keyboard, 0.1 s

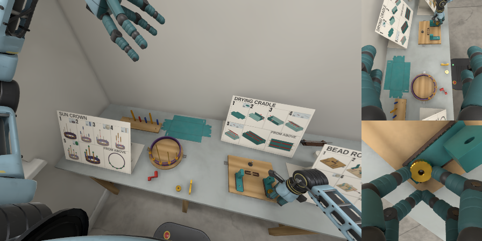R 446 692 155, 0 100 0, 79 0 61, 21, tips 19 -19 130, 19 18 130, -19 5 130, -19 -4 130. L -76 88 347, 73 68 -7, -19 11 -98, 112, tips 19 66 131, 19 -66 131, -19 -66 131, -19 66 131. Base. Camera 732, 0 74 68, 100 0 0

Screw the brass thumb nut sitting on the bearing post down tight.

R> r1 e1 x15
